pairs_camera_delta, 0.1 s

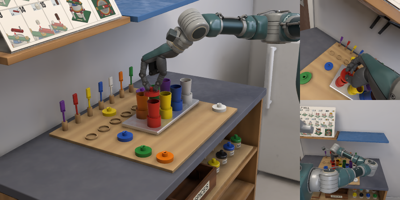R 5 -41 1300, -9 96 25, -88 -19 43, 7, tips 15 34 124, 24 56 125, 6 58 125, -10 42 56, -22 42 51. Base. Camera 613, -2 -92 -38

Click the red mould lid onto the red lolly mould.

position x=+6 y=-1 z=+3 rotation rx=-0.1 ry=-0.9 rz=-0.4 grip=-7 thumb thumb_x=-1 thumb_y=+6 thumb_z=-1 index index_x=-1 index_y=-3 index_z=-1 middle middle_x=+0 middle_y=-4 middle_z=-2 ring ring_x=+0 ring_y=+1 ring_z=+0 little little_x=+0 little_y=+0 little_z=+0 | base forward=+0 left=+0 turn_left=+0.0
